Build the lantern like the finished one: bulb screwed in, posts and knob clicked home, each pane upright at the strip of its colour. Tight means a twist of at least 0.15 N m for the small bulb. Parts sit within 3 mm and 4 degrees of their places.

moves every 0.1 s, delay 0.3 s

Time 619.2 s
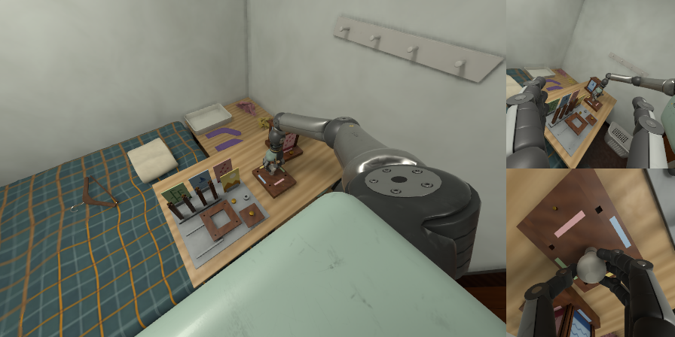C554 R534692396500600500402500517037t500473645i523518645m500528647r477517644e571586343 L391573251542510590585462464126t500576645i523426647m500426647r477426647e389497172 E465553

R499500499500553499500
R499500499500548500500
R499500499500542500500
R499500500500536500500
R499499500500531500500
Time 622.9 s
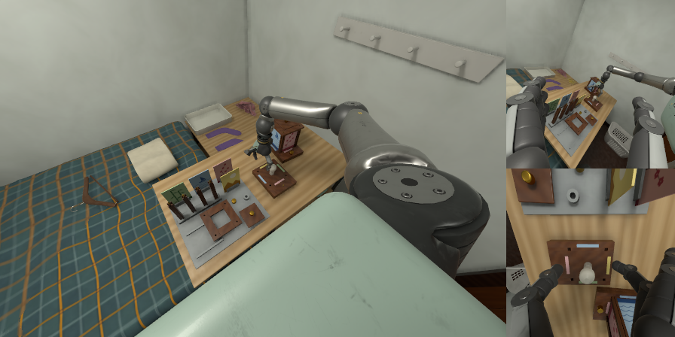C554 R513669386496600497428499570070t500450645i523603629m500537647r477603629e571575347 L391573251542510590585462464126t500576645i523426647m500426647r477426647e389497172 E465553

R480493489501466503500t500509500e489495503
R481494489501466504500t500500499m500498500e489496503
R481494489501466504500t500504499i500498502m500490498r500498502
R482494489502466504500t500501500i500499500m500499500r500500501
R481494490502467504500t500505500m500501500
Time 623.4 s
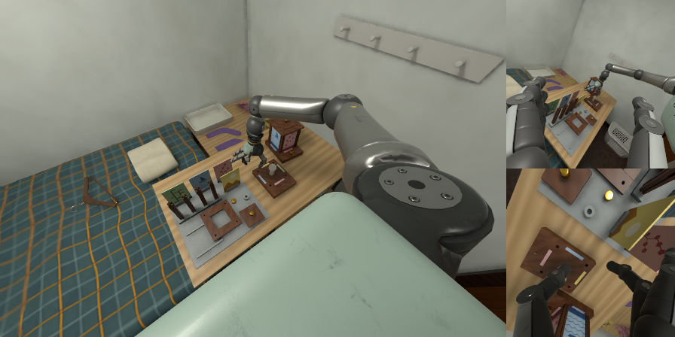C554 R502665380493600495401494512053t500461645i523603629m500532647r477603629e566571349 L391573251542510590585462464126t500576645i523426647m500426647r477426647e389497172 E465553

R481495489502467504500t500501500i500500499m500502500
R480495489502466504500t500504500m500503500
R479495489502466504500i500502498r500502498
R480495489502466504500
R480495489503466504500
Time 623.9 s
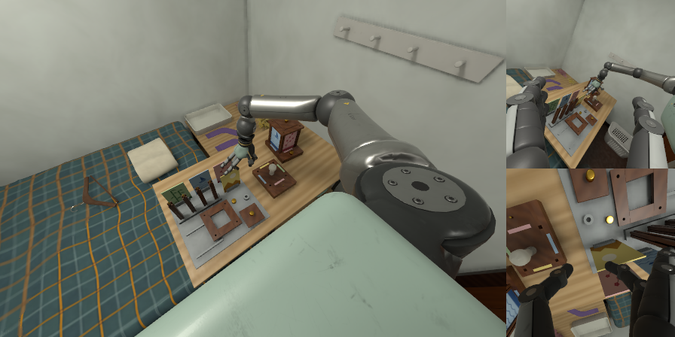C554 R491663375490599493414488451048t500464645i523598633m500530646r477601631e560569351 L391573251542510590585462464126t500576645i523426647m500426647r477426647e389497172 E465553

R480494489503466505500i500502498e485493502
R479495488503466505500e483492502
R479495489503467505500
R478495487503467505500i500504497
R476495487504466505500
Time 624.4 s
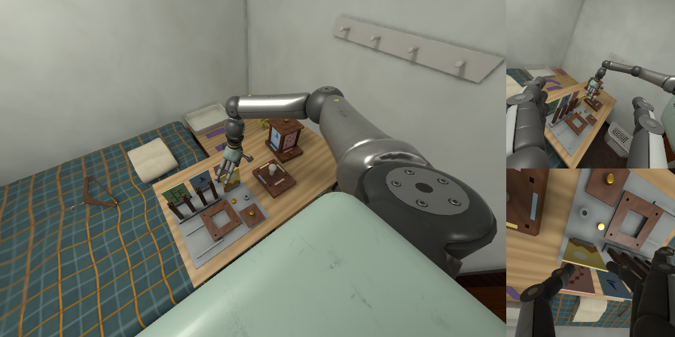C554 R479661369487599491463487408047t500466645i523596635m500531646r477601631e552566352 L392573251542510590585462464126t500576645i523426647m500426647r477426647e389497172 E465553

R475496486504466505500
R474497485504467506500i500504496
R474500486504470505500i500504496
R477504487503474504500
R485509490502483503500
